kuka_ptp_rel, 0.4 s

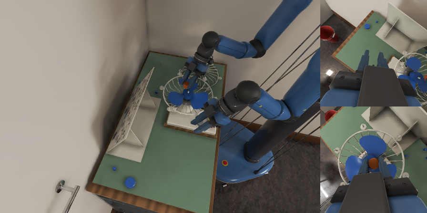R joints -35 14 105 12 -90 -21, 487 124 1084, 28 45 -85, 86 -52 1, 31. L joints 27 -10 144 0 -93 0, 410 385 1147, 57 29 -77, 45 -89 0, 28. Torso joints 827. Base. Camera 453 770 1806, 14 -55 -82, -97 -26 0

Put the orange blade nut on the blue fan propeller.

R: PTP_REL {A1 -2.08, A2 -0.29, A3 0.54, A4 -0.66, A5 -0.29, A6 1.22}
R: GRIP(0.5)
